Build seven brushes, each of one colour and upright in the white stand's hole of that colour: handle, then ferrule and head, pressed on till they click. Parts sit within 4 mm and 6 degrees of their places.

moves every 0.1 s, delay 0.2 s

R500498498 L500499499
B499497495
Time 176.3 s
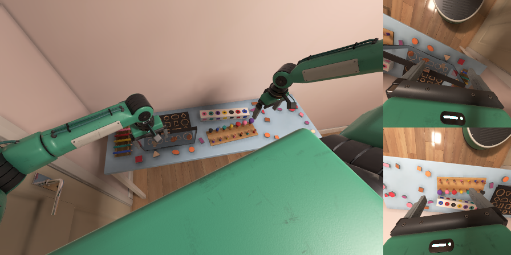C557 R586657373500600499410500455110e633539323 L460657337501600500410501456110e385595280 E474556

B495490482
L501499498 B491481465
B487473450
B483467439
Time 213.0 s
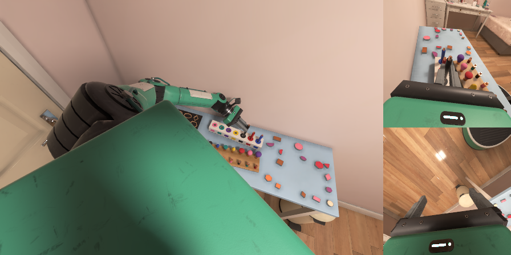C557 R656657178499600500438500579110e616539122 L574689368574543448443500418012e460617364 E552557

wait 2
L499500501
L499501501
L499504501
L499508501
L499514501
L499518500
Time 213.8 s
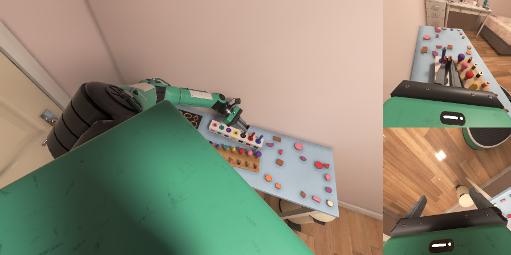C557 R656657178499600500438500579110e616539122 L574690368574543448443500418012e461617364 E552557

L499519500
L499518500e513514488
L499513500e511511489
L499507500e508506494
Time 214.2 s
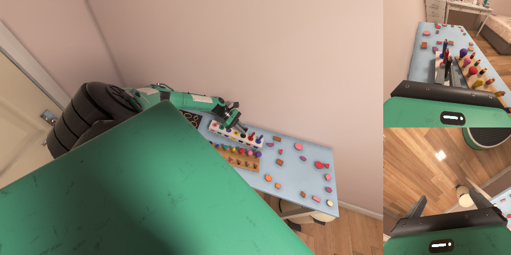C557 R656657178499600500438500579110e616539122 L574698369574543448443499418012e465621361 E552557

L499502500e505502498
L499500500500500500514e503501499
L499500500500500500510e503501500
Le503501500
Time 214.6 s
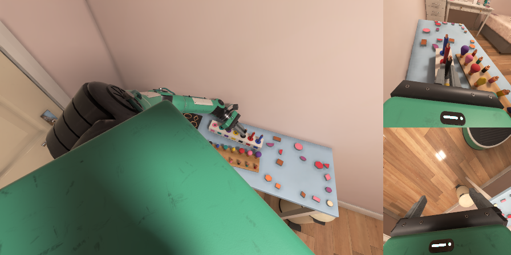C557 R656657178499600500438500579110e616539122 L574701369574543448443500418012e467624358 E552557

hold
hold
L495498502
L488496505501500501500
L473493510502500504500
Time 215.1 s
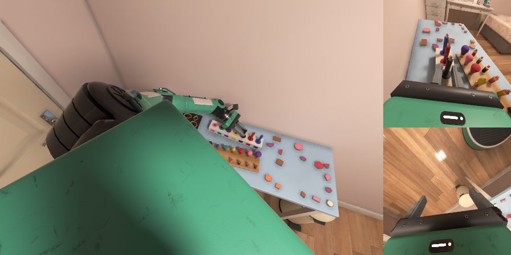C557 R656657178499600500438500579110e616539122 L574701369574543448443500418022e467624358 E552557

L458492515503499507500
L444492519505499510500
L437493520507499513500
L434493520508498515500e455460518
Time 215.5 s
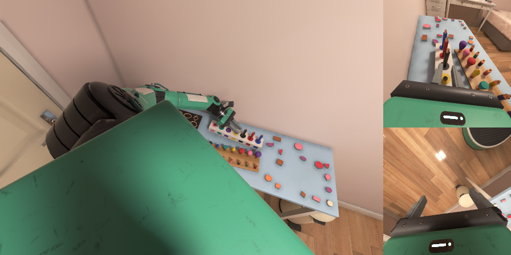C557 R655657178499600500438500579110e616539122 L564699373572549450443499418022e457620362 E552557

L433495518508498516500e459458516
L432496517509498517500e463457513
L432498516509498519500
L431498515510498520500
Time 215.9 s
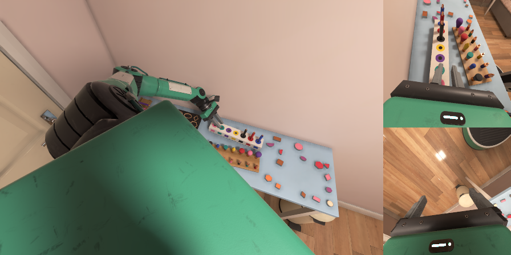C557 R656657178499600500438500579110e616539122 L538697381561567458446497416022e438604368 E552557

L431499515510498521500
L430500514511497521500
L430500514511497522500
L429501514511498523500
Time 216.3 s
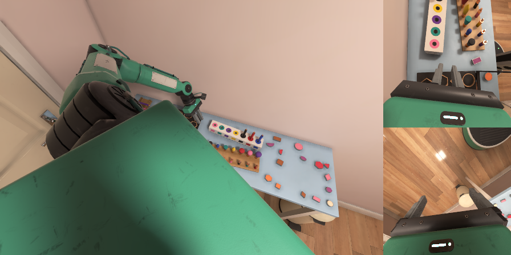C557 R656657178499600500438500579110e616539122 L510696387540587471450494413022e425587371 E552557

L429502514512498523500
L429503513512497523500
L429503512512497524500
L429504512512497524500
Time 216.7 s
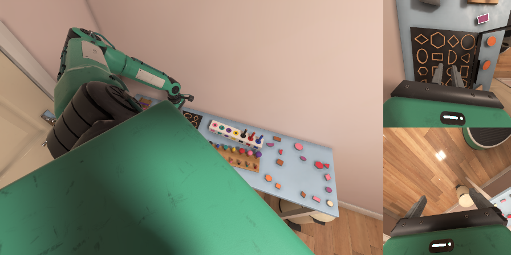C557 R656657178499600500438500579110e617539122 L484697393515598485455493411022e417575370 E552557

L429505512512497523500
L429508512512497523500
L430509513511497522500
L434512512510498520500
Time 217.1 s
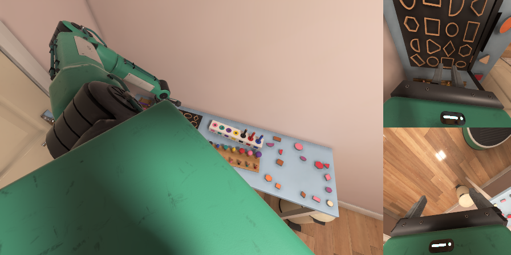C557 R656657178499600500438500579110e617539122 L455698398482598503461495408022e413571369 E552557

L440513512509498517500
L456512509506499512500
L471508505503499507500
L486504501502500504500
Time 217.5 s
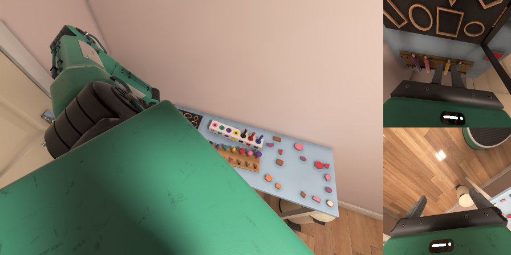C557 R656657178499600500438500579110e617539122 L424703404452586517466499406022e413575368 E552557

Le504501502
L500500499500500500500
hold
hold
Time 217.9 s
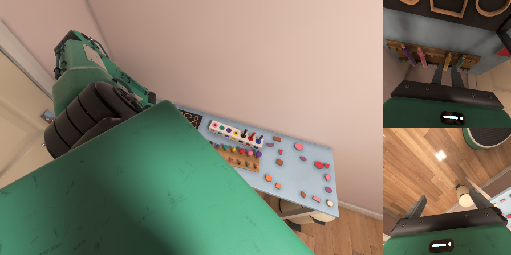C557 R656657178499600500438500579110e617539122 L416706406446582520466500406022e414577368 E552557

hold
hold
L497502500
L494506501
L490512502
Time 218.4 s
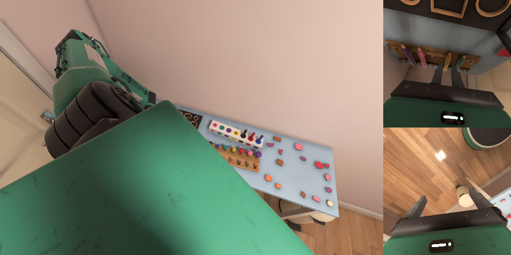C557 R656657178499600500438500579110e617539122 L416706406446582519466500406022e414577369 E552557

L488516503
L489515503
L492511502
L495506500
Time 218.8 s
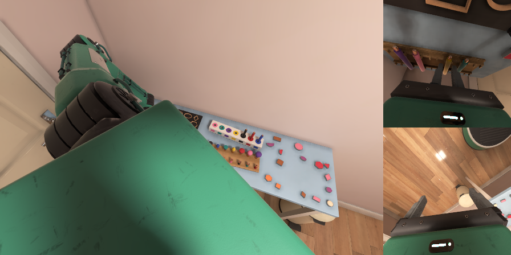C557 R656657178499600500438500579110e617539122 L412712407446582519466500406022e416581368 E552557

L498502499500500500478
hold
L500499500
hold
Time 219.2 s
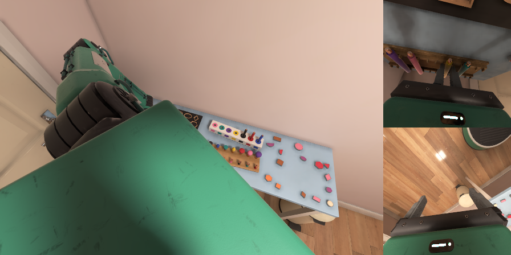C557 R656657178499600500438500579110e617539122 L410714407446582519466500406012e417583368 E552557

hold
L499496499
L500491499
L507484498500500499500
L517479495499500497500
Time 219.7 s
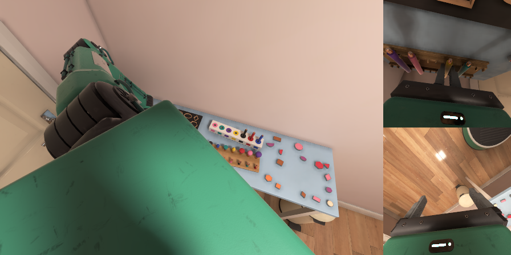C557 R656657178499600500438500579110e617539122 L411714407446582519466500406012e416583368 E552557

L533480492498500495500
L548484488497500492500
L560488486496501490500
L564489485495501488500
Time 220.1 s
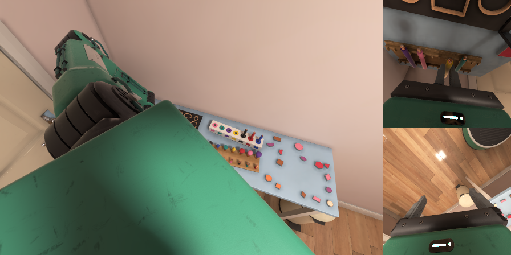C557 R656657178499600500438500579110e617539122 L418706406449584518466500406012e414577368 E552557

L565491484494500487500
L565491484494500487500
L566492485494501486500
L567492485494501485500e512505506
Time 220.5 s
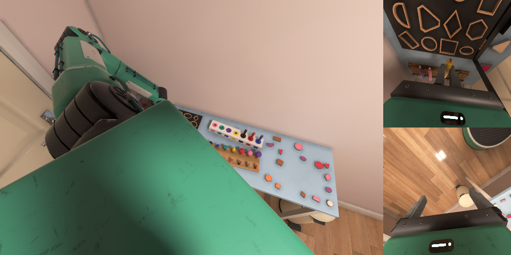C557 R656657178499600500438500579110e617539122 L444702400464592513465499406012e415575369 E552557

L567492485494501484500
L567492485493501484500
L566493484493501483500
L567492484493501483500
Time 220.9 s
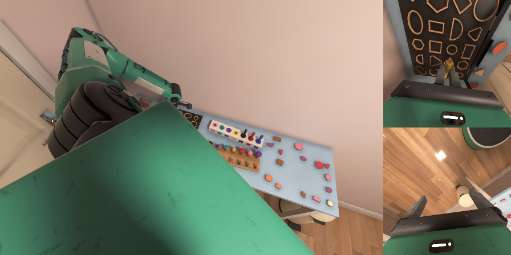C557 R656657178499600500438500579110e617539122 L472698394484599505464499407012e419577371 E552557

L568492484493500482500
L568493484492500482500
L567493484492501481500
L567492484492501480500e522518502
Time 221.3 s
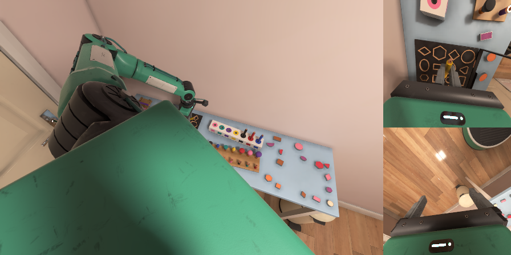C557 R656657178499600500438500579110e616539122 L497695388504600496462498407012e425582373 E552557

L567492485492501479500e524520501
L568493484492501479500
L567494484491501478500
L565493484491501477500
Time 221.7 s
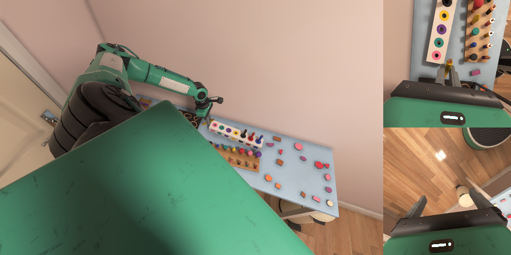C557 R656657178499600500438500579110e616539122 L529692381534592483461497408012e434590374 E552557

L558494486490501476500
L548497487491501477500
L530499492493500481500
L515500495495500487500
